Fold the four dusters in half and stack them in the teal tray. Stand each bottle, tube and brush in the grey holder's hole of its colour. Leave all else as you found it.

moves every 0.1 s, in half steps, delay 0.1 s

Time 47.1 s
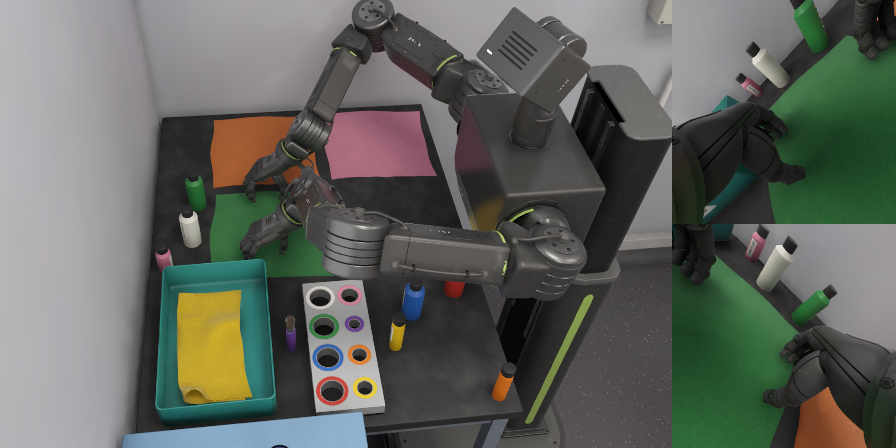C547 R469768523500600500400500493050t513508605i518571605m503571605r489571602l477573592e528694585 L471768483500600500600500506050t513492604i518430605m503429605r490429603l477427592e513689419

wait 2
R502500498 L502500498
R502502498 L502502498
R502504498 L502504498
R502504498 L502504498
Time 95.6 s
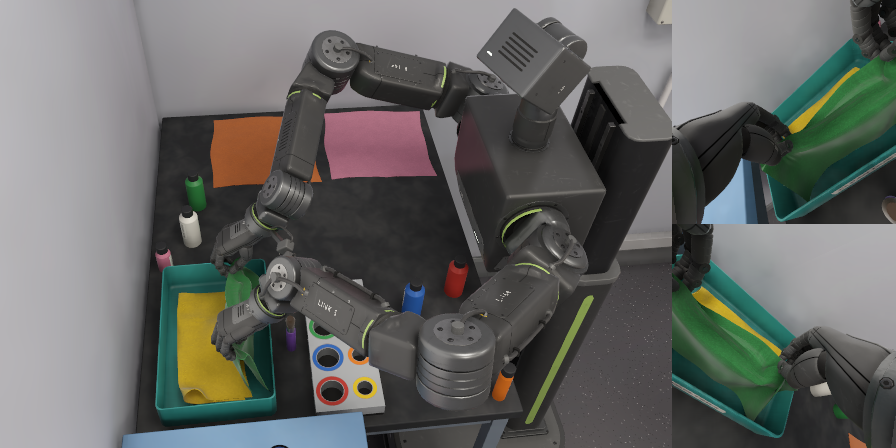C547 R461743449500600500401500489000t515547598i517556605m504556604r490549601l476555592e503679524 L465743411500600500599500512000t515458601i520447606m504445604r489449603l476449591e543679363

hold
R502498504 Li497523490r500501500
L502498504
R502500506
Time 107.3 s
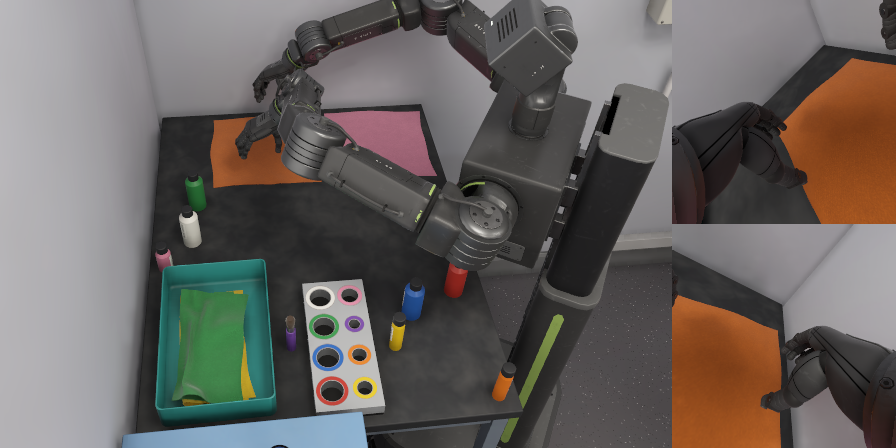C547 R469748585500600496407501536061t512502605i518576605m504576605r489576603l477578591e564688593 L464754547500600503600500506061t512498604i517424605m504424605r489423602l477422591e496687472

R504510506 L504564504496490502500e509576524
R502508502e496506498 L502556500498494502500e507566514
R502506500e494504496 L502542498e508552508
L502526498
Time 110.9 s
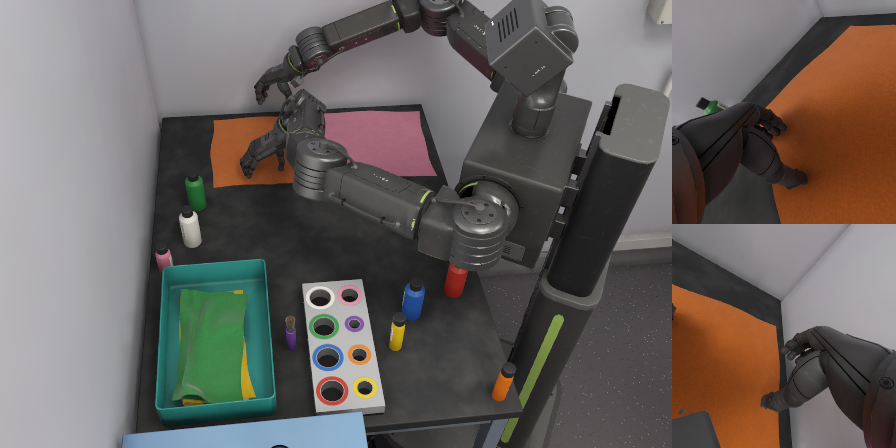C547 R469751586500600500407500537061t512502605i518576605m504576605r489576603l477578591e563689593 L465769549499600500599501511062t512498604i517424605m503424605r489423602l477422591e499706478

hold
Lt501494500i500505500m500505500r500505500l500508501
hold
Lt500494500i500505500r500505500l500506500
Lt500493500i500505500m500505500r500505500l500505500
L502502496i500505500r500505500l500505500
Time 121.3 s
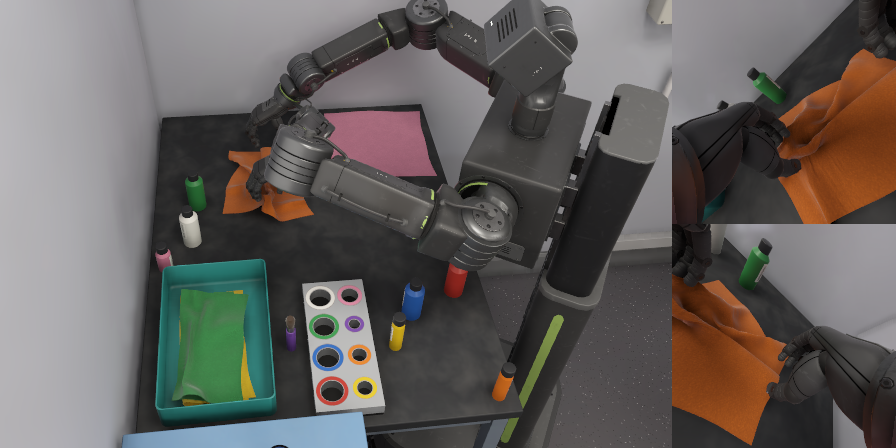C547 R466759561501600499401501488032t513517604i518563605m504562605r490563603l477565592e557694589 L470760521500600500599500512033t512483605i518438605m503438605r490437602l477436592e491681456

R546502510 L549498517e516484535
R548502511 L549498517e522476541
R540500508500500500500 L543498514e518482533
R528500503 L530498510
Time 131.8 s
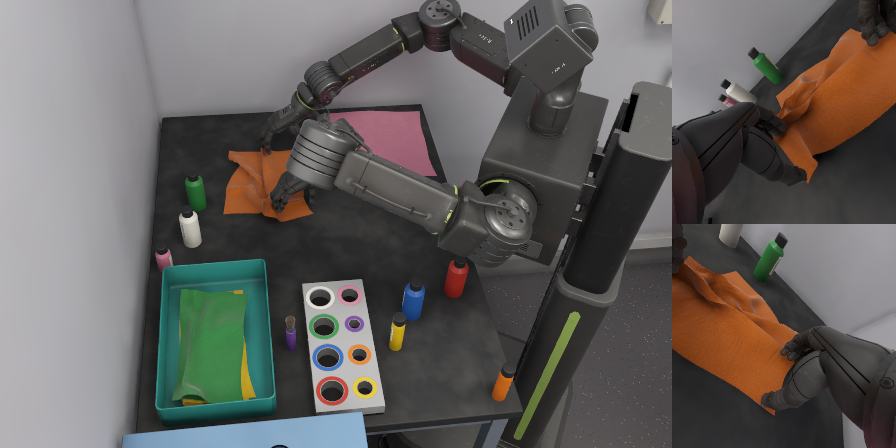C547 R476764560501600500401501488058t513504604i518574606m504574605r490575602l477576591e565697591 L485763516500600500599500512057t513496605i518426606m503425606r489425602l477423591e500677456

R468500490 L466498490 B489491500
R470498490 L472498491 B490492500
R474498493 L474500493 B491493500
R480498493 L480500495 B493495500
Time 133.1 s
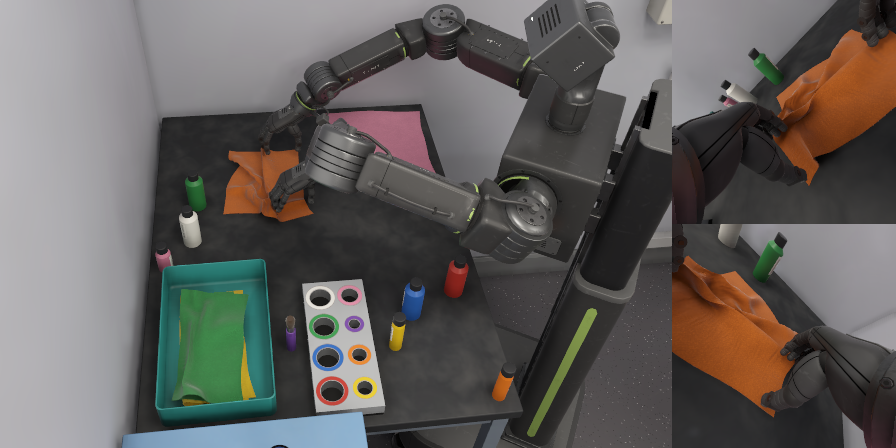C547 R475764560501600500401501488058t513504604i518574606m504574605r490575602l477576591e567699586 L484763516500600500599500512057t513496605i518426606m503425606r489425602l477423591e507678455

R502510498500500492500 L504514500500500492500
R504512498503500490500 L504516500503500490500
R504512498503500490500 L504516500503502490500
R504510500 L504512500502502492500
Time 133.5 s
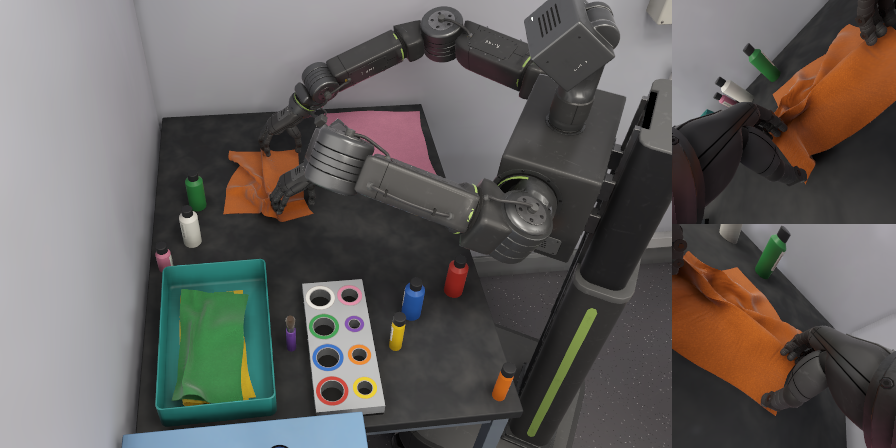C547 R475766560505600500401505488058t513504604i518574606m504574605r490575602l477576591e565700585 L484765516504600500599496512057t513496605i518426606m503425606r489425602l477423591e507680455

R502506500500500496500
L502502500500500498500
hold
hold
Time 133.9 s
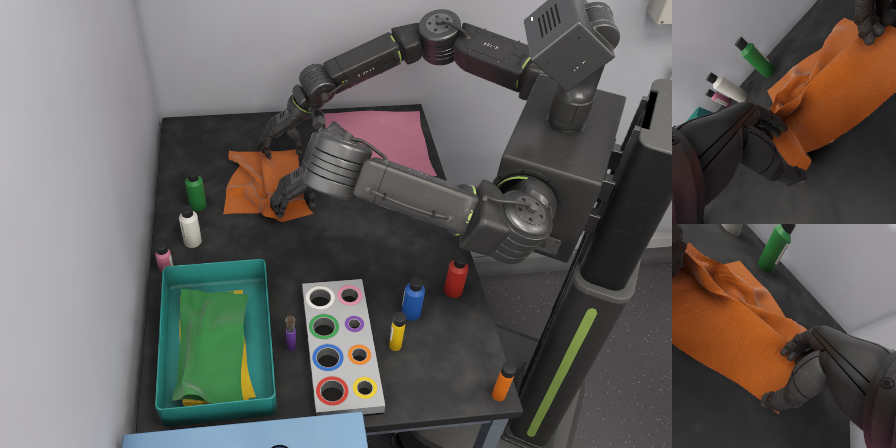C547 R475767560508600501401508488058t513504604i518574606m504574605r490575602l477576591e564701584 L485767516508600501599492511057t513496605i518426606m503425606r489425602l477423591e506681454

hold
hold
hold
R504498500 L504500500
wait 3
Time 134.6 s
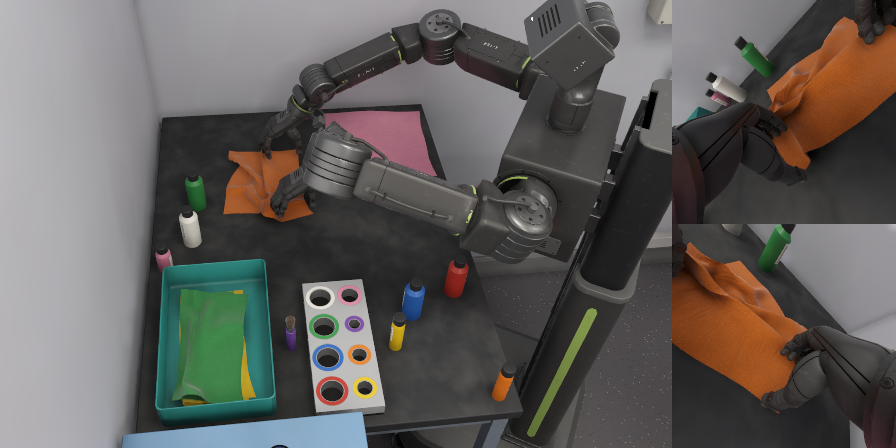C547 R476767560508600501401508488058t513504604i518574606m504574605r490575602l477576591e564701584 L485767517508600501599492512057t513496605i518426606m503425606r489425602l477423591e506681454

R502498498
R502500498
hold
R502502498 L502500500
R502502498 L502502500
R504504498
R504504500
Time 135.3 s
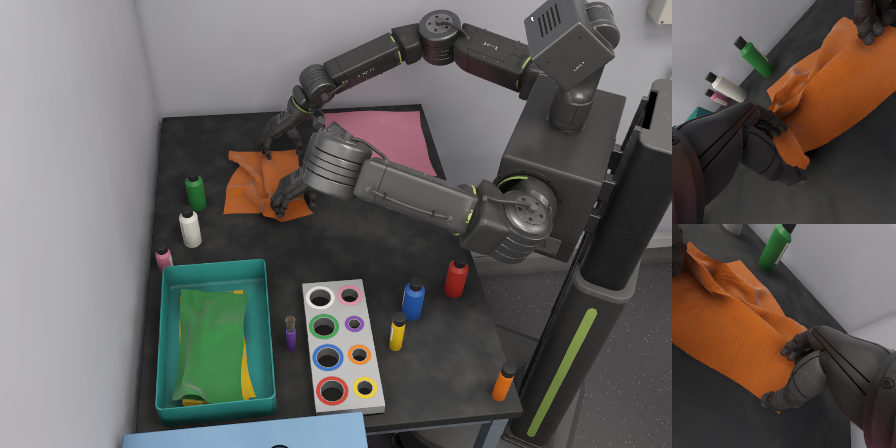C547 R476768560508600501401508488058t513504604i518574606m504574605r490575602l477576591e564701584 L485767517508600501599492512057t513496605i518426606m503425606r489425602l477423591e506681454

R504504500 L502500498
R502504500 L502502498
R502504498
R502504498 L500502498
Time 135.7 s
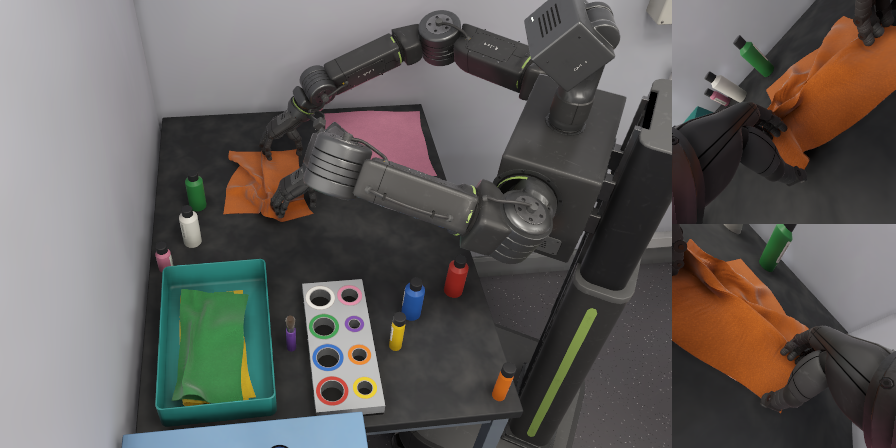C547 R476768560508600501401508488058t513504604i518574606m504575605r490575602l477576591e564701584 L485768517508600501599492511057t513496605i518426606m503425606r489425602l477423591e506682454

R504504498i500500499 L502502500
R506502500
R510502501m499501501 L506500498
R514502501 L510500499
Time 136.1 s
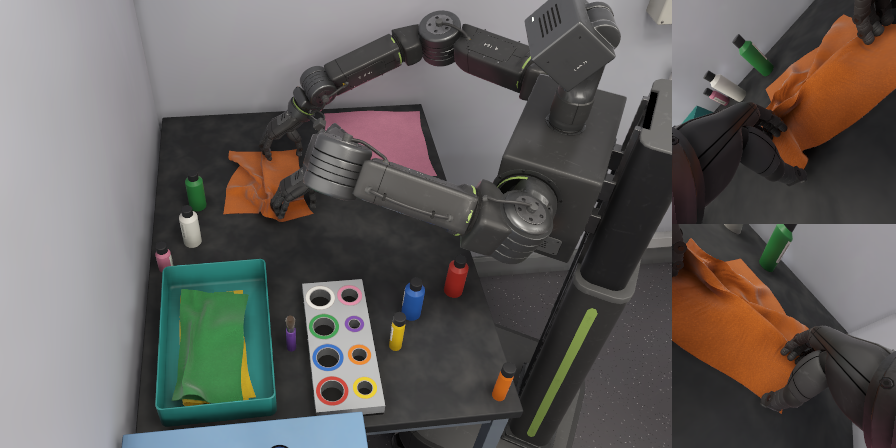C547 R476768560507600501401507488058t513504604i518574605m504575605r490575602l477576591e565702584 L485768517508600501599492512057t513496605i518426606m503425605r489425602l477423591e506682455

R518502501 L514500499
R522502503m500498500 L518500499
R526502503 L520500499m501502500
R526502503m500496500 L520500497m501503500
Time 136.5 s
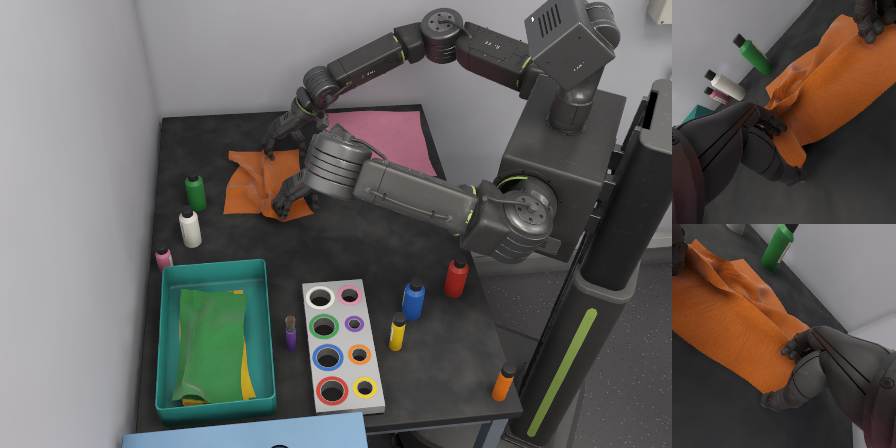C547 R478768560507600501401507488059t513504604i518574605m503577605r490575602l477576591e566701586 L487768516507600501599493511058t513496605i518426606m503423605r489425602l477423591e506682455

R526500503 L520500497
R526500501m501496500 L520500497m500504500
R526500501 L522500497
R526500501 L522500497m499504500
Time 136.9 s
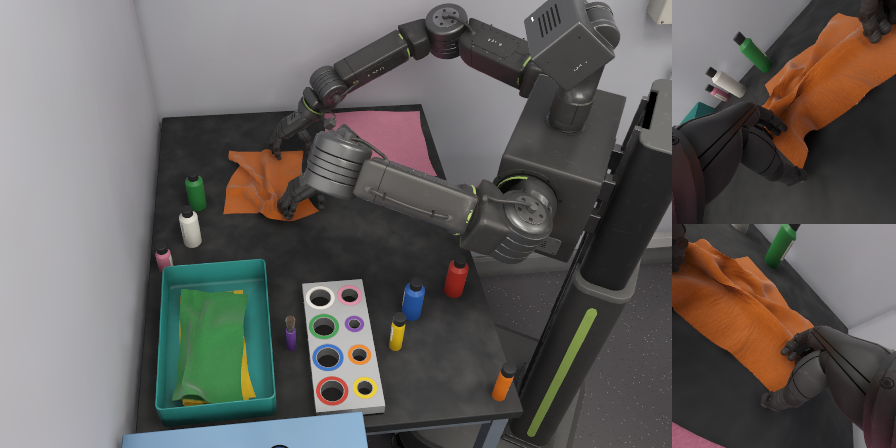C547 R482769561507600501401507488058t513504604i518574605m503575605r490575602l477576591e569700589 L490768516507600501599493511058t513496605i518426606m504424605r489425602l477423591e506681455

R524500501 L520500499
R524502501 L520500499
R524502501 L520500497
R526502501 L520500497
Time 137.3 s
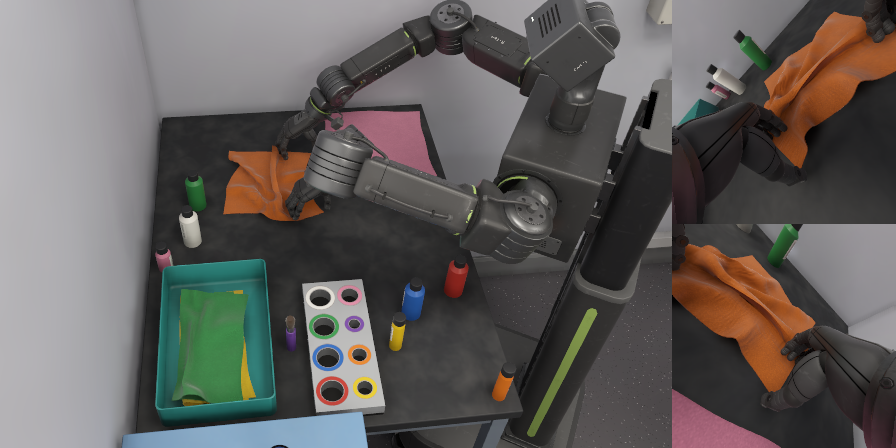C547 R486769561507600501401507488058t513504604i518574605m504574605r490575602l477576591e572699591 L494768516507600501599492511057t513496605i518426606m503425605r489425602l477423591e507681455

R526502501 L520500497
R526502501m499497501 L520500497
R526502503 L520500497
R526502503 L520500497t500500499m500503499
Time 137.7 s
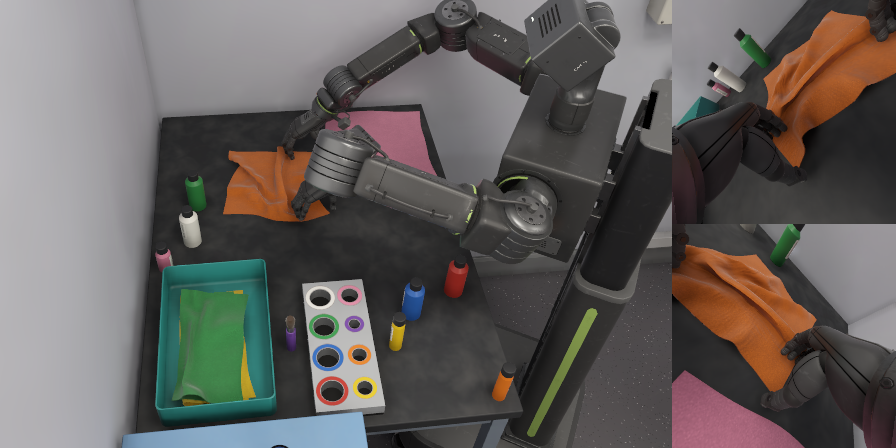C547 R490769562507600501401507488059t513504604i518574605m504576605r490575602l477576591e574698594 L497768516507600501599493511057t513496605i518426606m503425605r489425602l477423591e507681455

R526502501m500495500 L520500499
R526502503m500494500 L520500499
R526502501 L520500499m500499501
R526502501m500494500 L520500497m500497501
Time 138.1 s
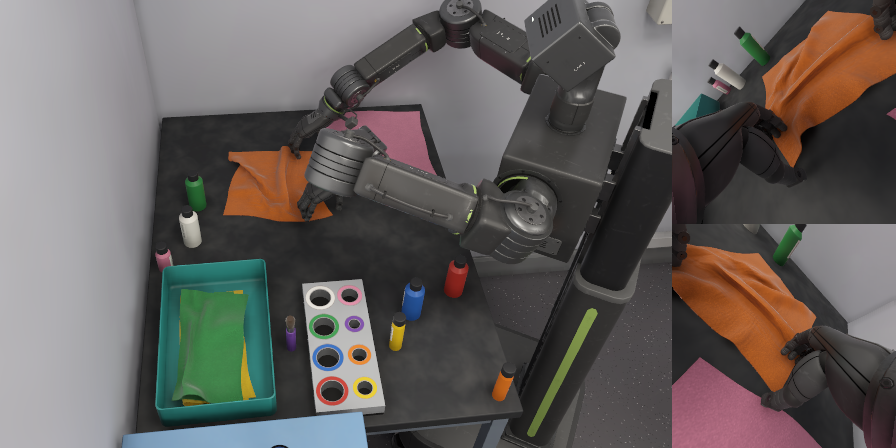C547 R494769562507600501401507488059t513504604i518574605m503577606r490575602l477576591e577697596 L500769515508600501599492511056t513496604i518425606m503428604r489425602l477423591e507681456

R526502501 L520500497
R526500501m500495499 L520500497
R526500503 L520500497
R524500501 L522500497m500503500
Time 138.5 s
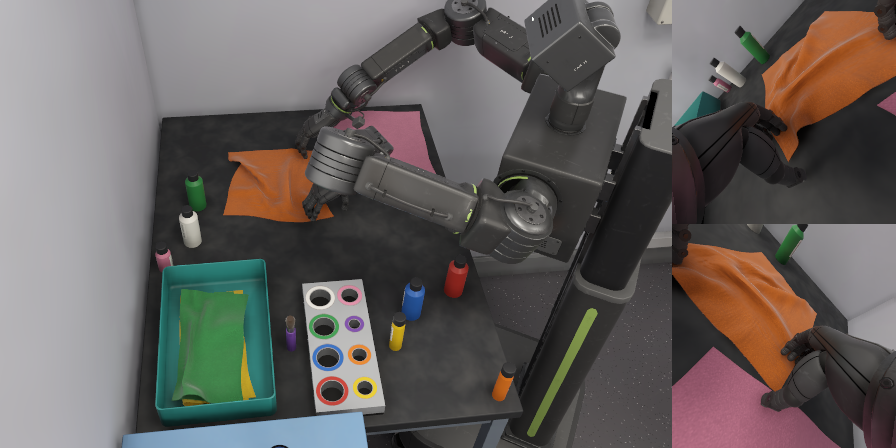C547 R498769563507600501401507488058t513504604i518574605m503574605r490575602l477576591e580697598 L503768515507600501599493511059t513496604i518425606m504423605r489425602l477423591e507681457

R524500501m501498500 L522500497m500504500
R524502501m501499500 L520500497
R524504501m501500501 L520500497m500504500
R522504501 L518500497
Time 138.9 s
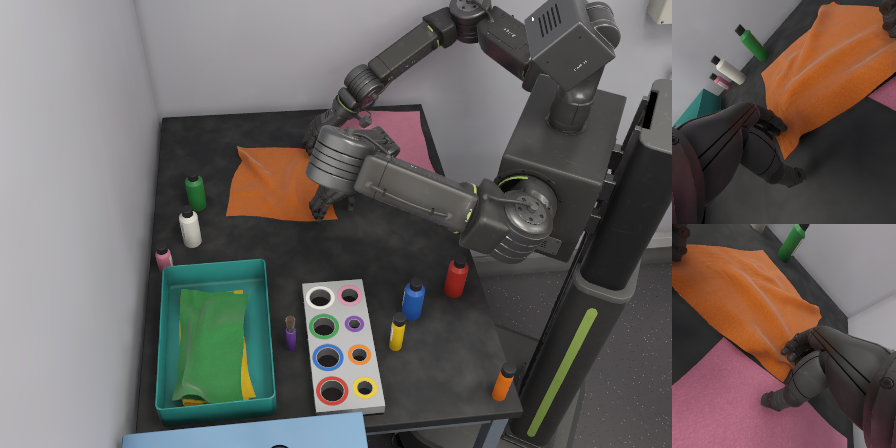C547 R502769563507600501401507488056t513504604i518574605m504571605r490575602l477576591e583697600 L507768515507600501599492511058t513496604i518425606m503424605r489425602l477423591e507681457

R522504501m500499501 L516500497
R520504501 L512500497
R516504501m500495500 L510500499
Rm500493500
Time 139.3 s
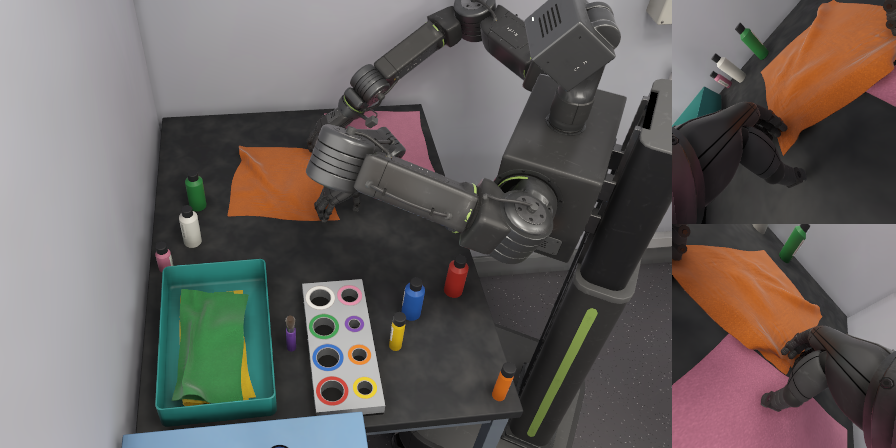C547 R505769564507600501401507488060t513504604i518574605m504579605r490575602l477576591e586697602 L509769515508600501599492511057t513496604i518425606m504426605r489425602l477423591e507681458

R506502498m500492500 Lm500501500
Ri500500501m500492500
R504502500m500491500
Lm500501500
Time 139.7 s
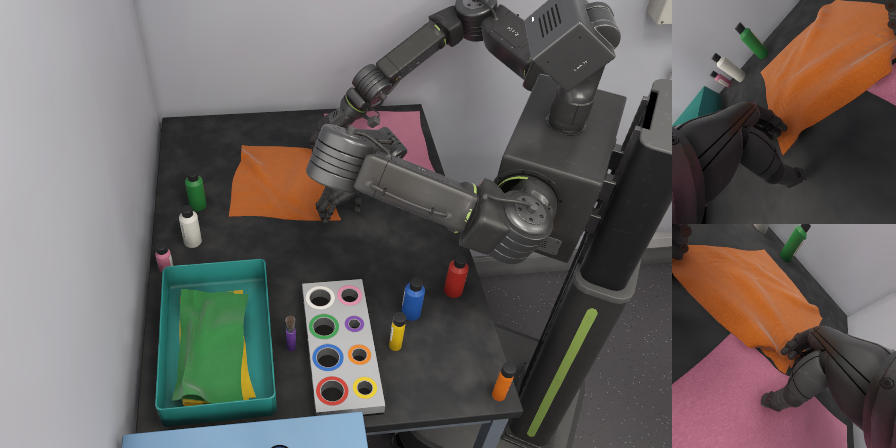C547 R506769564507600501401507488059t513504604i518575605m504576605r490575602l477576591e587697602 L510769515508600501599492511057t513496604i518425606m503426605r489425602l477423591e507681458

Li500500499
hold
Ri499499500 Lm500500501
R502502498t500502500m500495500r500498500l500498500 Lt500497500i500503500m500503500r500503500l500502501
R502498498t500503500m500498500r500495500l500495500 L502496500t500494501i500504501m500501500r500507500l500507501
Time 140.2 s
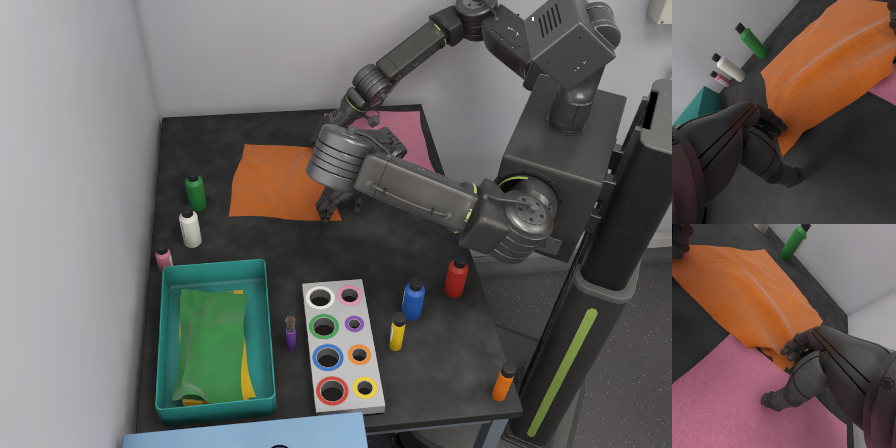C547 R506769564507600501401507488058t513504604i518575606m504574605r490575602l477576591e587697602 L510768515508600501599492511057t513496604i518425605m503426605r489425602l477423591e507681458

R500490498t500515499i500494500m500496499r500495500 L498490500t500498501i500502501m500502500r500502500l500504501e506482504
R496478498t500502500i500497500m500498500r500499500l500501500 L494476500m500502500l500500499e512464505
R490466497t500509500i500495500m500496500r500497500l500498500 L486466501t500501500l500497499e518450505
R480470495502502500500t500495500i500500499m500501500r500502500l500501500 L476470505500500502500e514462503
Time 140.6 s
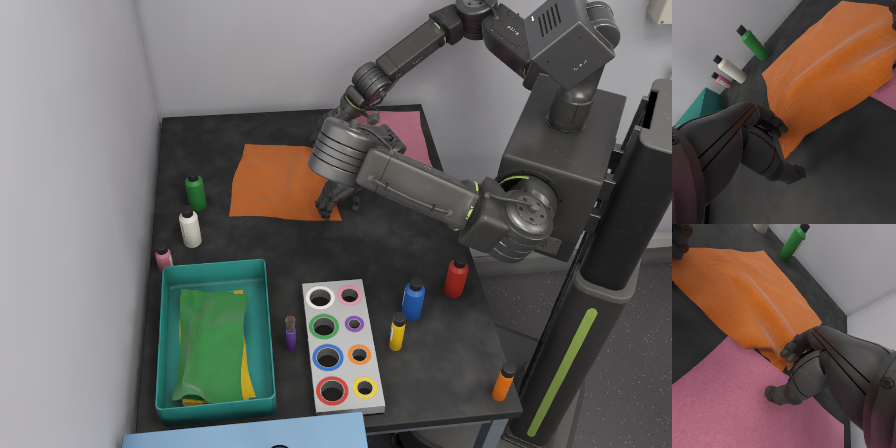C547 R505767564508600501401508488047t513511604i517571606m504571605r490571602l477573592e587696602 L509766515508600501599492511052t513493605i518428606m503428605r489428602l477428592e508678459

R470480494502504502500t500495500i500501500 L464480506500502504500e506480496
R460490494500508502500 L449490509500506504500e500498496
R452494493500510504500l500501500 L439494513500510504500
R446496493500512504500 L433496515502514504500
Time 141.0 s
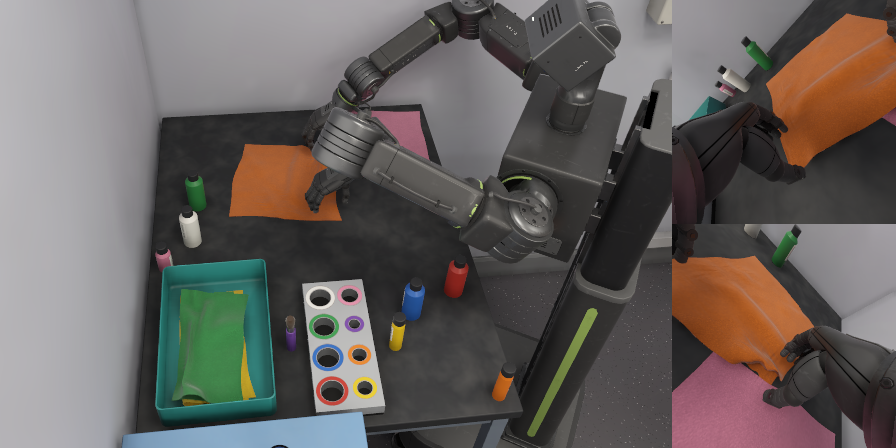C547 R500763563507600501401507491051t513508604i517572606m504572605r490572602l477573591e584694600 L502763517506600500599494509052t513493605i518428606m503428605r489428602l477426591e510673459

R444498491500514506500 L429498514502514506500
R442498493502514506500 L427498514502514506500
R444498493502514506500 L429498514500514506500
R448498495502510506500 L435498513500510506500e489528489
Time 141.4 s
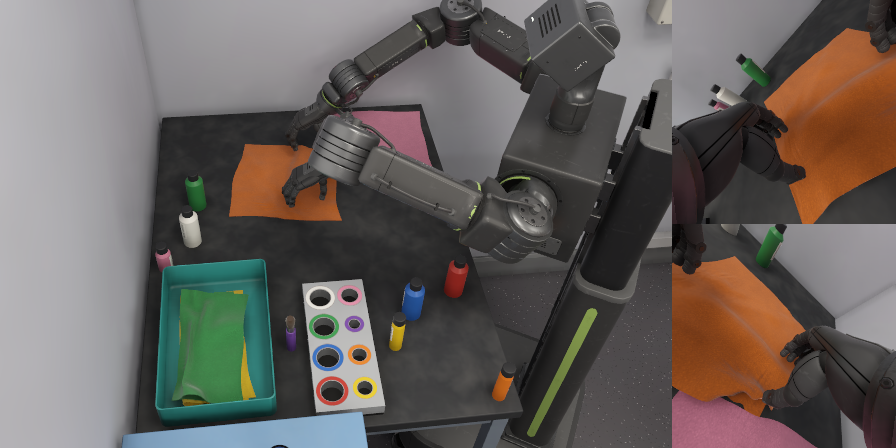C547 R490763562505600500400505499052t513507604i517572606m504572605r490572602l477574592e576695595 L489763519504600500600496501052t513493605i518428606m503428605r489428602l477426591e509675456

R454502496500506506500 L443502509500506506500e488532491
R464512496500504506500 L458514506
R474524499 L470526502502502504500e490538499
R484528499 L482528501e492534504
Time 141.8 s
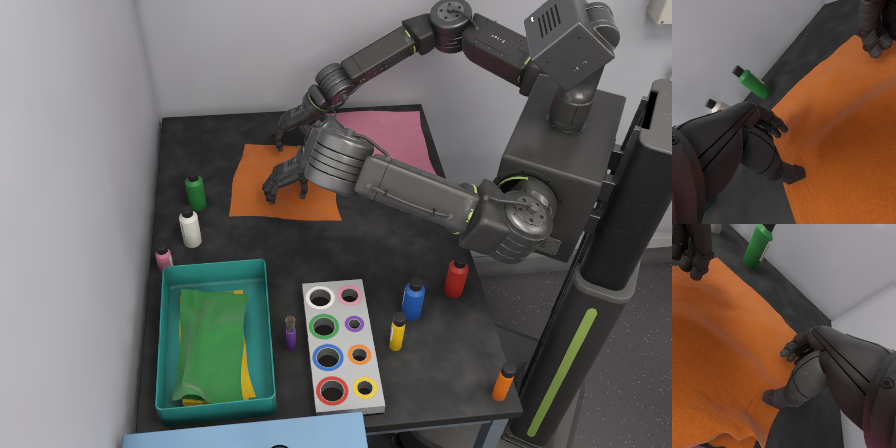C547 R481764562502600500400502503052t513507604i517572606m504572605r490572602l477574592e571697590 L479764521501600500600499497052t513493605i518428606m503428605r489428602l477426591e507680455

R492522500 L488522499e494526502
R496512498 Le498514506
L500504500
hold
